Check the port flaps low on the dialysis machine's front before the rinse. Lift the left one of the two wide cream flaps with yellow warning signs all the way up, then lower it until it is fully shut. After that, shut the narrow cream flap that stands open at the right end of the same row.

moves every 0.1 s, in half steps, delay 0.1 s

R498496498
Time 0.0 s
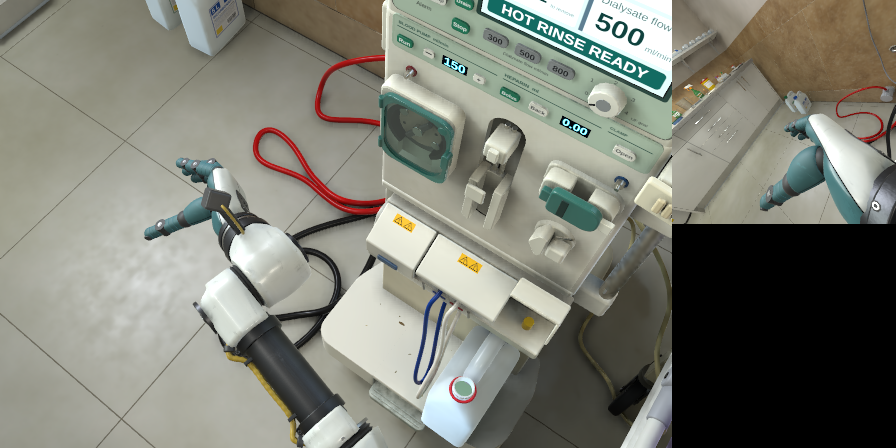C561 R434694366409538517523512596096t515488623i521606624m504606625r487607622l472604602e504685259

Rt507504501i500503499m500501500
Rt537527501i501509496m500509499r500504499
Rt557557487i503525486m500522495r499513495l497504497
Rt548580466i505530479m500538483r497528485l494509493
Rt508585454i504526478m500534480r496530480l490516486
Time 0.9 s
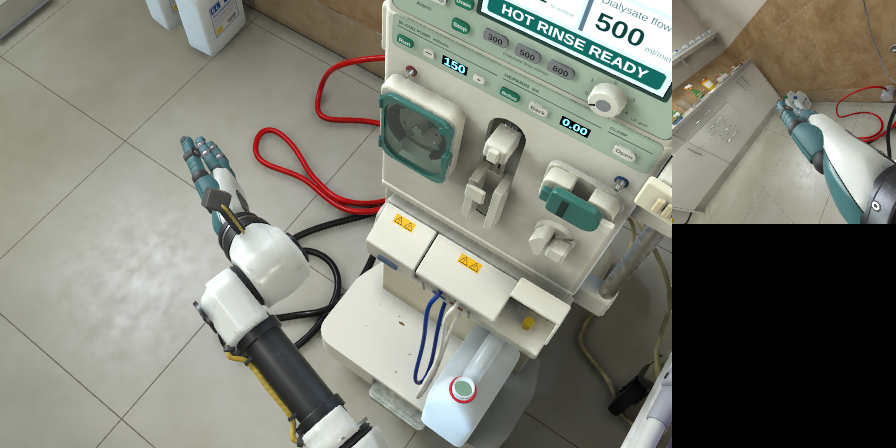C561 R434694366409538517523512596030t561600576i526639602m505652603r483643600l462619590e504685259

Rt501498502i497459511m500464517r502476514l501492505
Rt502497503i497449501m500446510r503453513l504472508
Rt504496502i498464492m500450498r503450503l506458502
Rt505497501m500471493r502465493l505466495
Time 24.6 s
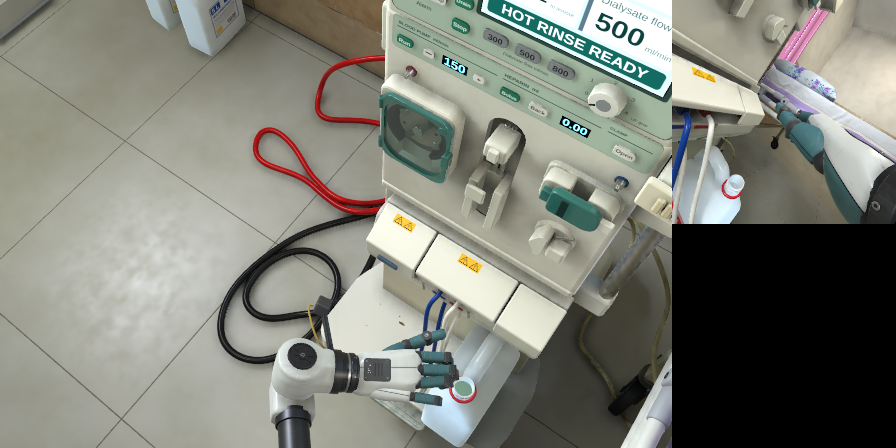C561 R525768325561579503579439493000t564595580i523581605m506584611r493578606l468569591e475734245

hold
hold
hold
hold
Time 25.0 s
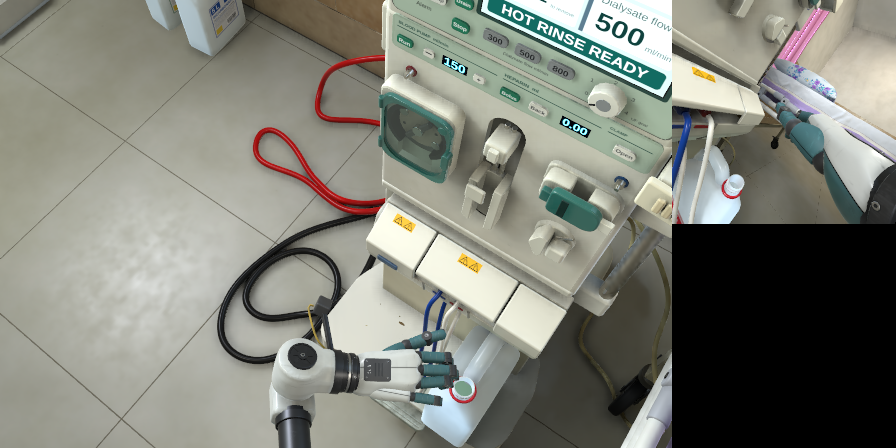C561 R525768325561579503579439493000t564595580i523581605m506584611r493578606l468569591e475734245

hold
hold
hold
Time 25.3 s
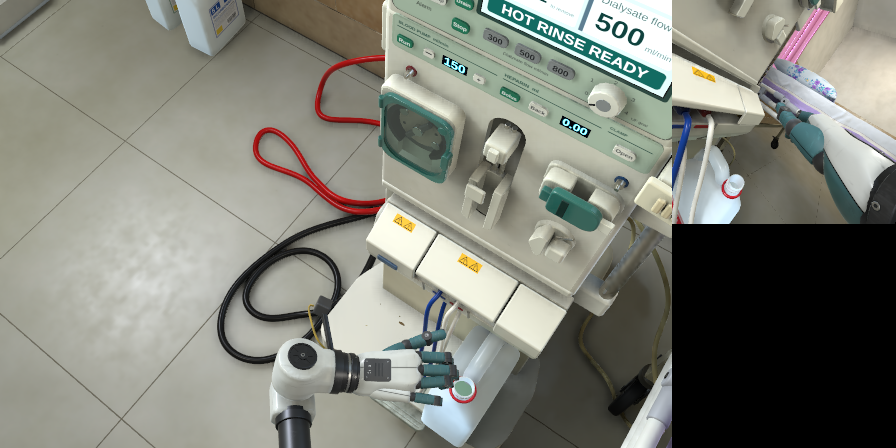C561 R525768325561579503579439493000t564595580i523581605m506584611r493578606l468569591e475734245

hold
hold
Rm499500500
done
